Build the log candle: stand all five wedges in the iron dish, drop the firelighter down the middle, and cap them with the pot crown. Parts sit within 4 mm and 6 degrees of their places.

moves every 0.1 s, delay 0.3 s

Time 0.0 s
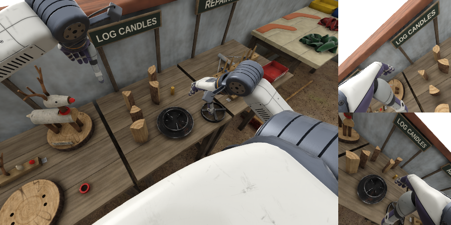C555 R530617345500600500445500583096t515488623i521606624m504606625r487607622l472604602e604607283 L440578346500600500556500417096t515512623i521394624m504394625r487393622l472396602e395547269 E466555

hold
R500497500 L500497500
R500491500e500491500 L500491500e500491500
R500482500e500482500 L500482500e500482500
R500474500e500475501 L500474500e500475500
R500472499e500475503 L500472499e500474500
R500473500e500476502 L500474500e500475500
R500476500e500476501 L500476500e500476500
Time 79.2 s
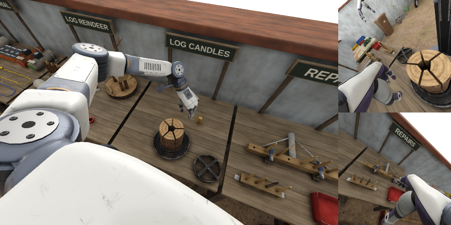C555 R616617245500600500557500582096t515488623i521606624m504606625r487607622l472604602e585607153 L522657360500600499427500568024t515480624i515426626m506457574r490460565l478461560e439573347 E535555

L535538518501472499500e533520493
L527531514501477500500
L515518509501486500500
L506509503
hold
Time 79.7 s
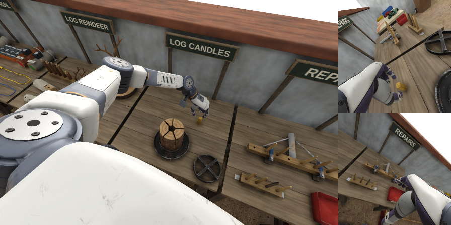C555 R616617245500600500557500582096t515488623i521606624m504606625r487607622l472604602e586607153 L541675370500600499402500521025t515481624i515426626m506457574r490460566l478461560e456584345 E535555

hold
hold
L500508500t501498500i500502500
L500516500i500501500
L499521500t500494499i500505499r500500499l500500499
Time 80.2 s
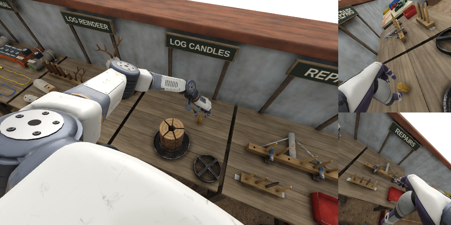C555 R616617245500600500557500582096t515488623i521606624m504606625r487607622l472604602e586607153 L544679371500600500401500513025t515481624i515426626m506457574r490460566l478461560e461586344 E535555

L500518500t500495500i500505500r499500500l501500500
L500512500
Lt500497500i500504500r500500501
Lt500496500i500505500
Lt500496500i500505500
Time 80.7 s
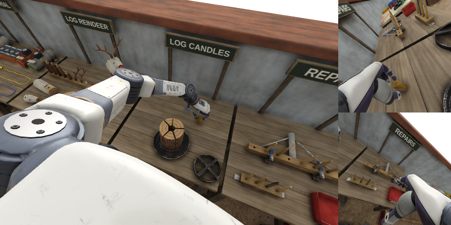C555 R616617245500600500557500582096t515488623i521606624m504606625r487607622l472604602e586607153 L544686371500600500401500513017t515475624i515431625m506457574r490460566l479461559e464592341 E535555

Lt500496500i500505500
Lt500501500i500501500
Lt500496499i500505499r500500499l500500499
Lt500491497i501509497m500500497r500500497l500500498
Lt501488497i502511497l501500497
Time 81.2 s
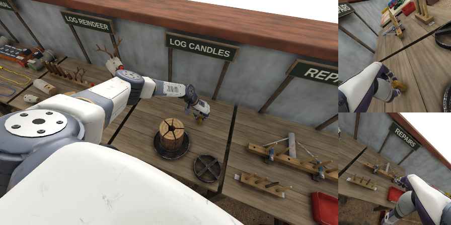C555 R616617245500600500557500582096t515488623i521606624m504606625r487607622l472604602e586607154 L544686371500600500401500513011t515471625i515436626m506457574r490460566l479461560e464593341 E535555

Lm500500497r500500497
L500501500t501489497i501511497m500500497r500500497l501500497
Lm500500497r500500497
L500501500m500500497r500500497l500500498
L500498500m500500497r500500497l500500498
